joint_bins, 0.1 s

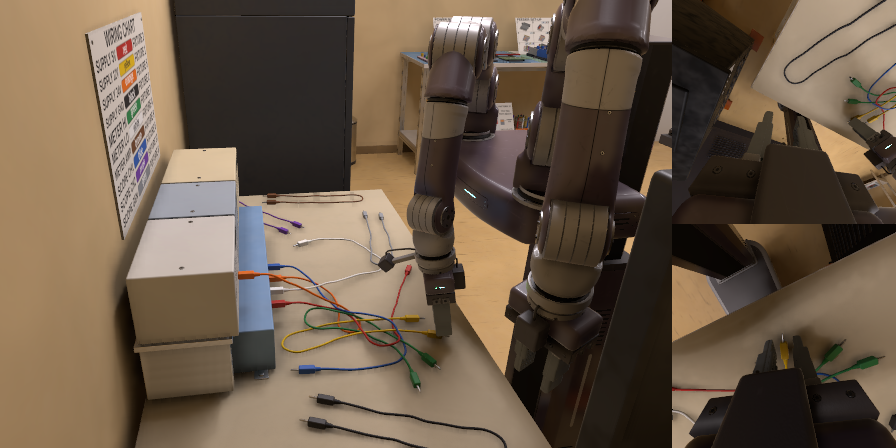R joints -60 49 28 85 27 23 -131, 217 171 835, -18 4 -98, 24 97 0, 26. L joints 61 19 33 105 -1 34 -37, 199 446 956, -10 -18 -98, 41 -90 12, 32. Torso joints 771. Base. Camera 551 933 1415, -15 -89 -43, -99 16 1

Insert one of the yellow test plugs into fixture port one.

134 127 128 127 133 135 119 81 128 128 128 128 128 128 128 86 128 128 128 128
